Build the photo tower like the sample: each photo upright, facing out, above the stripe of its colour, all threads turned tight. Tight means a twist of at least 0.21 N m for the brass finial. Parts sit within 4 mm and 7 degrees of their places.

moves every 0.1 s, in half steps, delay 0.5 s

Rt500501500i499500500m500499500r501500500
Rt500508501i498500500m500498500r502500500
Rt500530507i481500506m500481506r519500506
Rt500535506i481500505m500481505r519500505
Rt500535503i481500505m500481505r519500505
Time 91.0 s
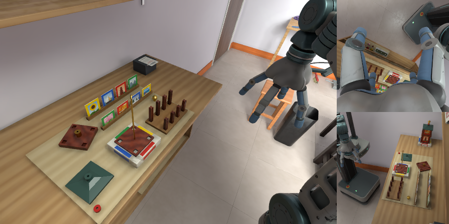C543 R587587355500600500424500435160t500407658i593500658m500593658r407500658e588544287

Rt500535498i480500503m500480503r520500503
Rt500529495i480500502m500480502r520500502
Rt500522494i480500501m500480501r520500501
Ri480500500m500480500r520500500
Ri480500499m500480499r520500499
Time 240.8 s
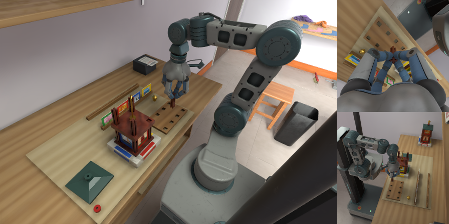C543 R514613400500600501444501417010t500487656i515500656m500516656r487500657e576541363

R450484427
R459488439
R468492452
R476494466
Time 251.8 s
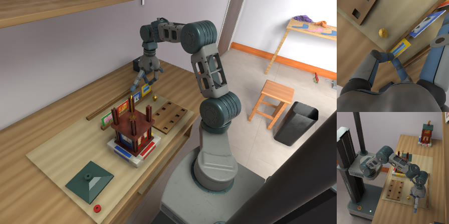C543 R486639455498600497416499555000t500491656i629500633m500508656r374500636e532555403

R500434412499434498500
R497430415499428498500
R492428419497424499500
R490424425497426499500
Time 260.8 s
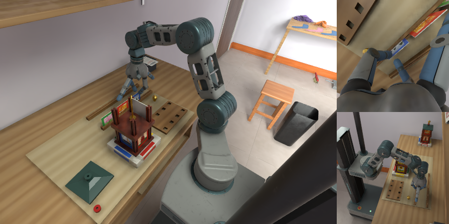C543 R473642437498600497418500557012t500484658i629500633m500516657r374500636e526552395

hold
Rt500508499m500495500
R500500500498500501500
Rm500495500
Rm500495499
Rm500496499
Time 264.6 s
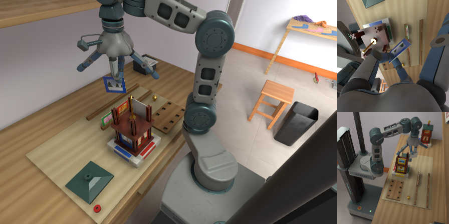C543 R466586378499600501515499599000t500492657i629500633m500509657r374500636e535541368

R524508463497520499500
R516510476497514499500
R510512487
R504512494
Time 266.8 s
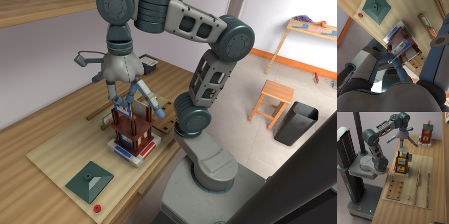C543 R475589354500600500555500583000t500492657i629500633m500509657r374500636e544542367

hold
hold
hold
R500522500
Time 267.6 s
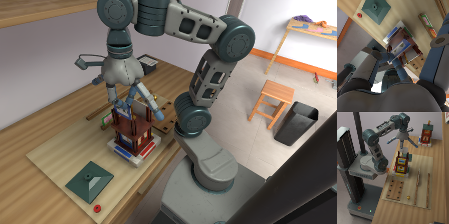C543 R476591354500600500555500583000t500492657i629500633m500509657r374500636e545542367

R502532499
R502518499
R502510499
R504506499
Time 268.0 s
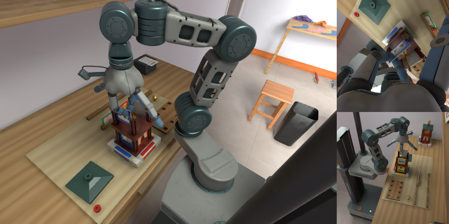C543 R476601354500600500555500583000t500492657i629500633m500509657r374500636e546542368

R504506499
hold
hold
hold
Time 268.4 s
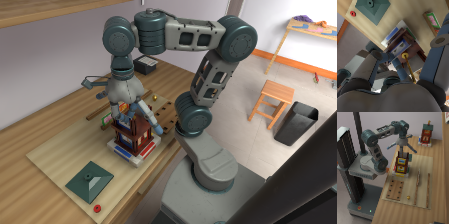C543 R476606354500600500556500583000t500492657i629500633m500509657r374500636e547543368

Rt500493500m500505501
hold
Rt500493499m500505500
Rt500494501m500505500
Rt500498501
hold
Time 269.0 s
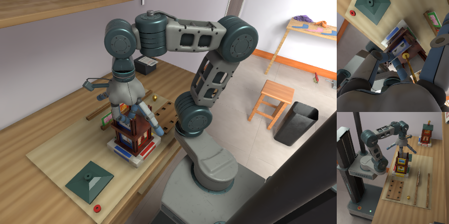C543 R476607354500600500555500583000t500492657i629500633m500509657r374500636e547543368

Rt500501500
Rt500501500
hold
hold
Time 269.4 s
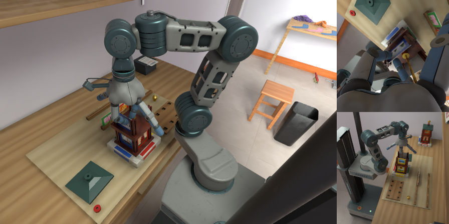C543 R476607354500600500556500583012t500483657i629500633m500514657r374500636e547543368

R500484500
R500468500
R504462500
R510466503500498500500
R520458513e514500509
R532448526500494500500e525500509
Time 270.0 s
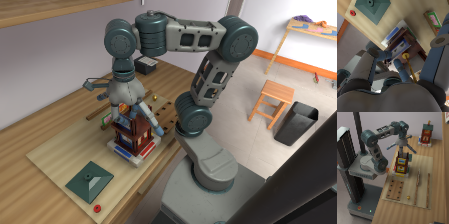C543 R476607354500600500555500583013t500484658i629500633m500516657r374500636e547543368

R537448544500476500500e530502505
R531458557500458500500
R519478570501446497500
R507498579501440497500
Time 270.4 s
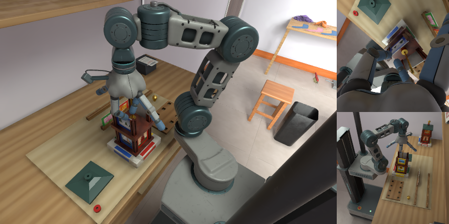C543 R478598355500600500555500584013t500484658i629500633m500516657r374500636e549543369

R493522585502448499500
R480538590500460500500
R471554589500476500500
R463564586501486502500
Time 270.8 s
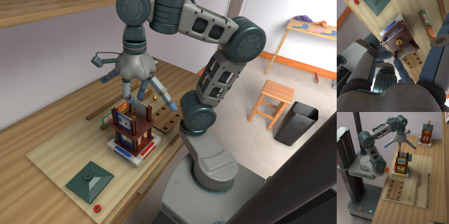C543 R484589364499600500536501593013t500484658i629500633m500516657r374500636e555543369

R461574580501476502500
R459576576501458502500
R456578569503442501500
R457578564503432501500
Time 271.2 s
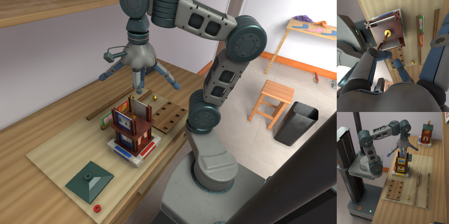C543 R483594382500600499503501600013t500484658i629500633m500516657r374500636e551541369

R458580562501430502500
R456582558501434502500
R459578548501442502500
R464570540501452504500
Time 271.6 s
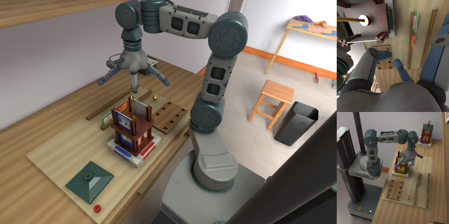C543 R475609399500600499480501598013t500484658i629500633m500516657r374500636e540541373

R471556531500462504500
R477546522500472504500
R485540512499482503500
R493538505499490503500
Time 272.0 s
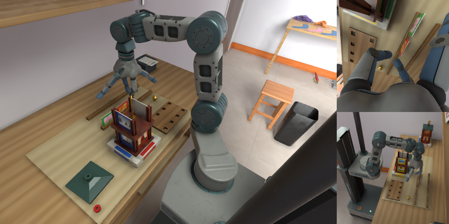C543 R465628413501600499433501574013t500484658i629500633m500516657r374500636e527545381

R498532501499496503500
R500526500
R502516499498500501500
hold
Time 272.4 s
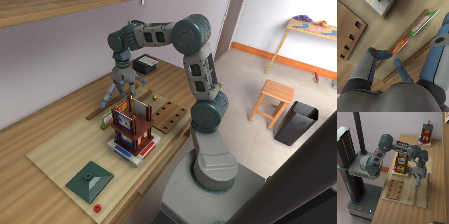C543 R460638418499600498418500558013t500484658i629500633m500516657r374500636e520549386

R500500500
hold
hold
hold
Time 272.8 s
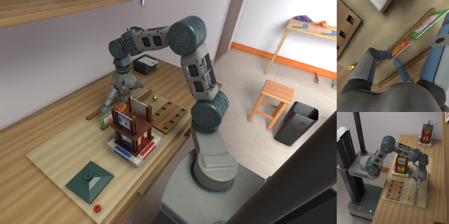C543 R460644418498600497417500556013t500484658i629500633m500516657r374500636e519550388

Rt500508499m500495500
hold
Rm500495500
Rm500494499
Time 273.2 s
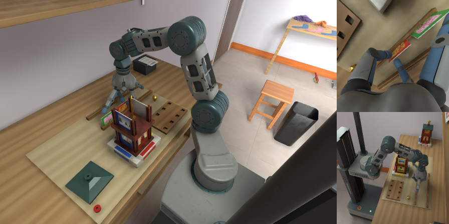C543 R460644418498600497417500556013t500484658i629500633m500516657r374500636e519550388

hold
Rt500501500m500495498
Rt500502500m500494497
Rt500503499m500493496
Rt500504499m500492496
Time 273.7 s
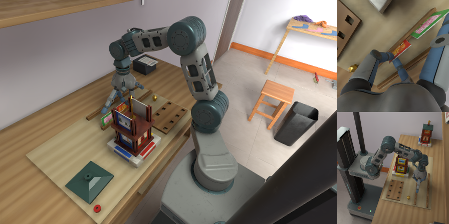C543 R460644418498600497417500556001t500491657i629500633m500511658r374500636e519550388

Rt500505498
Rt500505497m500492495
hold
hold
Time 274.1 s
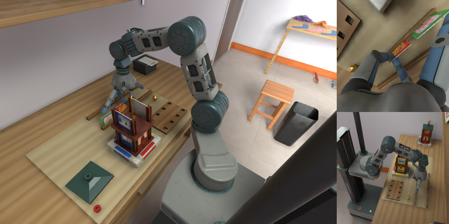C543 R460644418498600497417500556000t500491657i629500633m500509657r374500636e519550388

R500484500
R500470500
R503464497
R508466493502500499500
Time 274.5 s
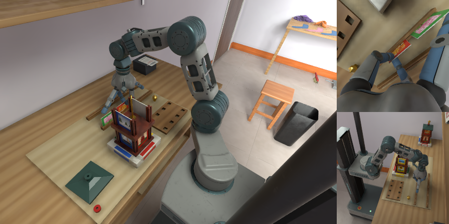C543 R460644418498600497417500556000t500492657i629500633m500509657r374500636e519550388

R517458483504500499500
R528446474505500496500
R541428467
R546416465501500497500e564480471
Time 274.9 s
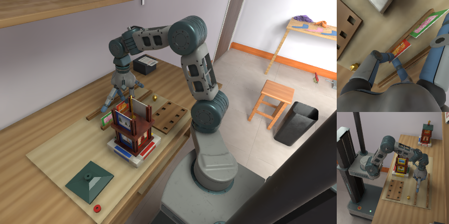C543 R460639418498600497417500556000t500492657i629500633m500509657r374500636e521549387

R553410464
R555408465
R554408463
R553408464
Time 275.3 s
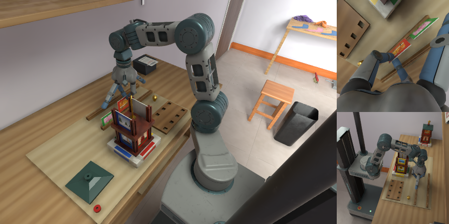C543 R465630414499600499417500556000t500492657i629500633m500509657r374500636e528544381

R554412462
R550416457
R541428445
R532442434
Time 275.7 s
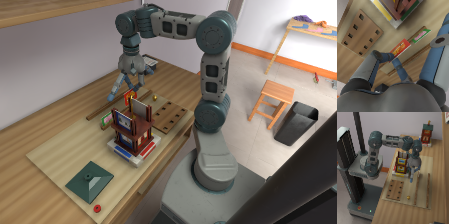C543 R476611406499600500417499556000t500492657i629500633m500509657r374500636e543541374

R522458420499498498500
R512470411
R505484410
R498496415
